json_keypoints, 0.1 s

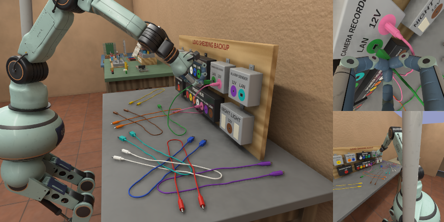R 642 -310 210, 74 -1 -68, -68 -4 -74, 2, tips 0 -7 130, 8 3 133, -10 4 133. Base. Camera 302 -1107 424, 22 91 -35, 97 -25 -4
{"arm": {"points": [553.9, -307.8, 291.3, 649.7, -309.2, 218.2, 635.1, -309.9, 202.3], "thumb": [0.0, -6.9, 130.1], "index": [8.4, 3.4, 133.0], "middle": [-9.7, 3.7, 132.7]}, "base": [0.0, 0.0, 0.000]}

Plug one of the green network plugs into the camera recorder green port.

{"arm": {"points": [559.0, -307.0, 291.2, 654.3, -308.6, 217.5, 640.8, -309.3, 202.8], "thumb": [0.0, -3.3, 128.1], "index": [-2.9, -1.5, 124.6], "middle": [0.7, -0.6, 125.2]}}
